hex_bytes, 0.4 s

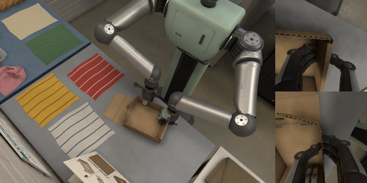R 149 1155 609, -1 100 -1, 43 2 90, 0, tips 0 -5 143, 23 10 145, 0 10 145, -23 10 145. L 264 1177 496, -2 100 0, 91 1 -42, 21, tips 0 21 143, 23 -18 145, 0 -18 145, -23 -18 145. Base. Camera 1202, 7 86 50, 100 -8 0

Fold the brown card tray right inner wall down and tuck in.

800800800800800800FFF8008008008008008008008008008008008008048447F0800800800FFF8007CE7ED80082F7F680083B7FB80083A7FB800800800
